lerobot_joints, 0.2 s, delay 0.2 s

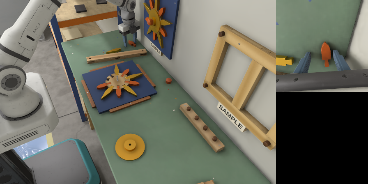R joints -17 46 79 -1 53 -79, 683 189 17, 5 0 -100, 99 12 5, 55. Torso joints 449. Camera 192 -730 639, 36 61 -70, 86 -51 0
{"j1.pos": -17.2, "j2.pos": 45.6, "j3.pos": 79.1, "j4.pos": -1.1, "j5.pos": 52.6, "j6.pos": -79.2, "grip.pos": 50, "t1.pos": 448.8}

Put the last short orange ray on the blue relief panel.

{"j1.pos": -17.1, "j2.pos": 45.5, "j3.pos": 79.4, "j4.pos": -0.5, "j5.pos": 52.2, "j6.pos": -79.7, "grip.pos": 5, "t1.pos": 448.8}
